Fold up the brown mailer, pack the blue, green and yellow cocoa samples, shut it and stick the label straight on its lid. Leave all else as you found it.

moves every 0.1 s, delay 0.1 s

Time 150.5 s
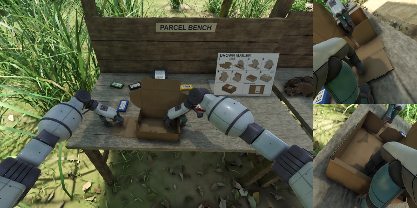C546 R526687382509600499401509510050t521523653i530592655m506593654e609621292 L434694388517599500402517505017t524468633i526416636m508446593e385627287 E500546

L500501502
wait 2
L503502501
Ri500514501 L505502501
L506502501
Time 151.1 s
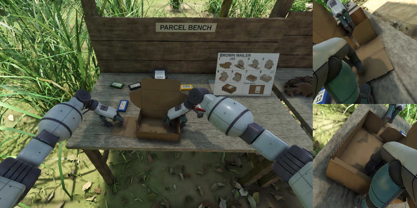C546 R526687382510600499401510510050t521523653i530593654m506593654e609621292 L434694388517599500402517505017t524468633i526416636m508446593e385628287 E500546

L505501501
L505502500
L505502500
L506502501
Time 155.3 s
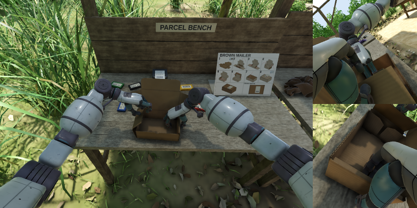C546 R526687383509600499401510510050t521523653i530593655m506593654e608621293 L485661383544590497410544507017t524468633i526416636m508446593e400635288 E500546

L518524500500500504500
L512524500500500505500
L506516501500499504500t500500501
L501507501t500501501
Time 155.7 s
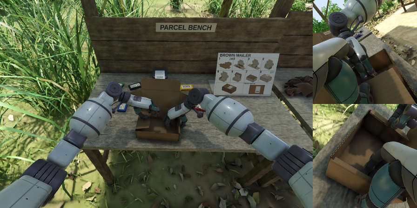C546 R526687383510600499401510510050t521523653i530593655m506593654e609621292 L492669382538592497408538506016t524467632i526416636m508446593e403636289 E500546

L492496502500500498500
L482488503500500496500
L474482504500500495500t501501501
L470479504499500494500
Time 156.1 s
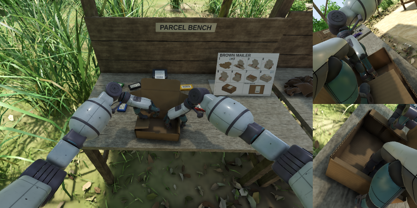C546 R526687382509600499401509510050t521523653i530593655m506593654e608621292 L489667383539592497408539506016t524467633i526416636m508446593e401635288 E500546

L467479505499500493500
Ri499514501 L463481506499500493500t500501501
L454488508499500492500t500501501
L447496509499501491500
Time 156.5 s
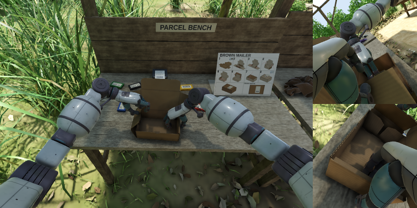C546 R526687382509600499401510510050t521523653i530593655m506593654e609621292 L477658384546588497412547506017t525467633i526416636m508446593e395633287 E500546

L442504509499501490500t499500500
L442508510499501490500t500500499
L445514510499501491500
L451517510499502491500
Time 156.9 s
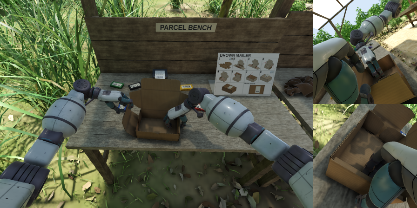C546 R526687382510600499401510510050t521523653i530593655m506593654e609621292 L453658388559580496420560506017t524468634i526416636m508446593e390630287 E500546

L462517508499502493500
L472513506499502495500
L485508504499502498500
Ri500514500 L494504503
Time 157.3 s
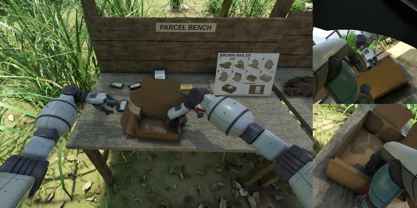C546 R526687382510600499401510510050t521523653i530593655m506593654e609621292 L439663390567574493427567507017t524468633i526416636m508446593e391627292 E500546

hold
hold
Ri500513501
hold
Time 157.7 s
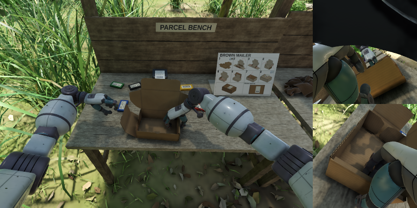C546 R526687382510600499401510510050t521523653i530594654m506593654e608621292 L438663390567574493426567508017t524468633i526416636m508446593e391626293 E500546

hold
Ri500513502 L499502502
hold
hold
hold
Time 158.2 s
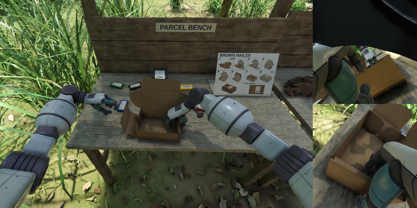C546 R526687383510600499401510510050t521523653i530593655m506593654e609621292 L438664390567574493426567508017t524468633i526416636m508446593e391626293 E500546

Ri499513501
Lt500503505i499495507m500500505
Lt500511514i499481516m499495525
Lt499529520i501465518m497467551
Lt498539514i503465511m497437554
Lt499529506i506474502m499437535
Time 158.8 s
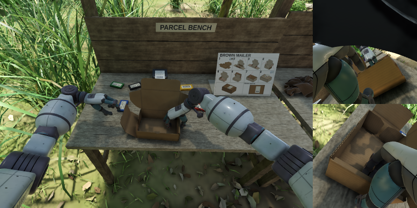C546 R526687382510600499401510510050t521523653i530593655m506593654e609621292 L438664390567574493426567508056t524487651i525388654m506432632e391626293 E500546

Lt498518499m500458511
Lm501481500
Lt499504499m500489500
Lt500503499
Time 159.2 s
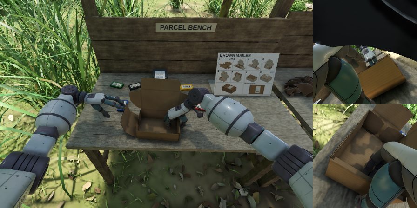C546 R526687382510600499401510510050t521523653i530593655m506593654e609621292 L438664390567574493426567508118t522511652i530370654m506376654e391626293 E500546

hold
hold
Lt500491502i500503501m500504500
L501501501500500499500t500487502i500507501m500507500
Lt500485501i500510501m500510500
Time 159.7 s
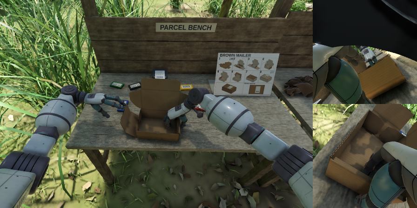C546 R526687382510600499401510510050t521523653i530593655m506593654e609621292 L438664390567574493426567508118t522510653i530372654m506372655e391626293 E500546

L501501501t499487500i500510500m500511500
L501500502499500499500t499490500i500510500m500511500
Lt499490500i500510500m500511500
L501501502t500489500i500511500m500511500
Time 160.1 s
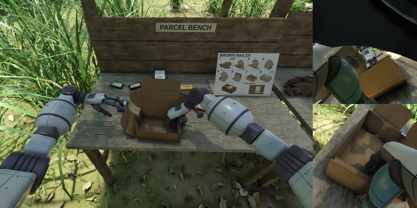C546 R526687382510600499401510510050t521523653i530593655m506593654e609621292 L439663390568573492427568508088t521494653i530385655m506386655e392626293 E500546

Ri499512501 L501501502500500499500t500489500i500511500m500512500
Lt500490500i500511500m500512500
L501501501t500492500i500511500m500512500
L501500501t500503500i499500500m500501500
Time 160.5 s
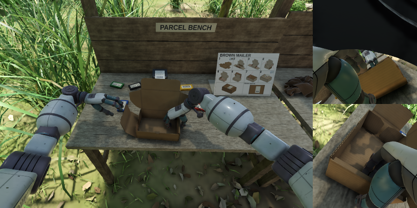C546 R526687382510600499401510510050t521523653i530593655m506593654e609621292 L439663390568573492428569508065t521482653i530397655m506398655e392626293 E500546

L501500501500500499500t501498500i500502500m500501500e497499499
Lt500502500i500502500m500502500
Lt500496500i500505500m500505500
L500505502499500499500t500497500i500505500
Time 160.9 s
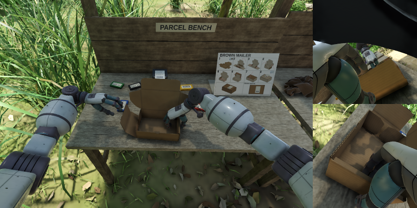C546 R526687382510600499401510510050t521523653i530593655m506593654e609621292 L439662390569572493428569508057t521481653i530403655m506404655e391626293 E500546

L500509502t500496500i500502500m500501500
L500511501t500499500i500502500m500501500
L499511501t500499500i500502500
L499511501500500499500i500501500
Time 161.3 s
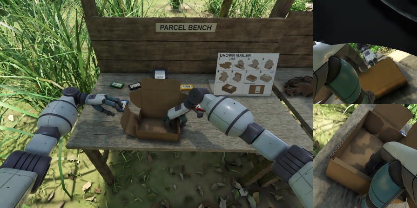C546 R526687382510600499401510510050t521523653i530593655m506593654e608621292 L439664390570571492429570507051t521477653i530406655m506406655e392626294 E500546

L499511502
Ri500513501 L499511502
L500511502
L509507500
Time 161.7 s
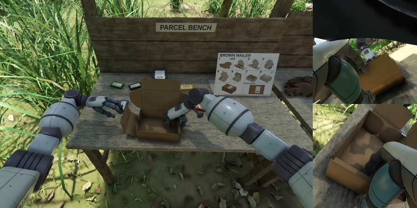C546 R526687382510600499401510510050t521523653i530593655m506593654e609621292 L439669390570571492430571507050t521477653i530407655m506407655e394626295 E500546

L519502499
L525499499
L526498499
L525499499
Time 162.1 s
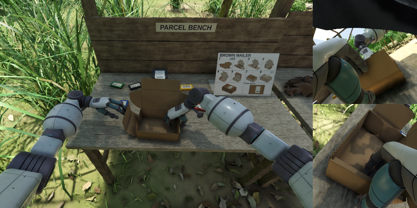C546 R526687383510600499401510510050t521523653i530593655m506593654e609621292 L447669389570571492430571508050t521477653i530407655m506407655e397630293 E500546

L525501499
L525501499
L526502499e506507495
L526504498
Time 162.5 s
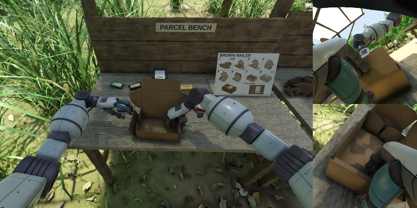C546 R526687383510600499401510510050t521523653i530593655m506593654e609621292 L455668388570571492430571508050t521477653i530407655m506407655e399632291 E500546

Ri499513501 L525506499
L524508499500500501500
L523511500500500503500
L522513499500500506500
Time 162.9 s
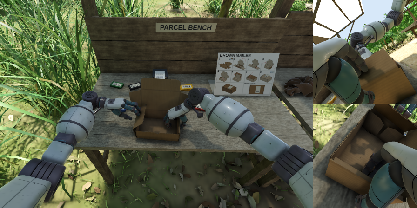C546 R526687382510600499401510510050t521523653i530593655m506593654e609621292 L467670387569572492429570508050t521477653i530406655m506407655e403635290 E500546

L519513500501499509500
L514510500501499512500
L510506500501500514500
L507503501501500514500
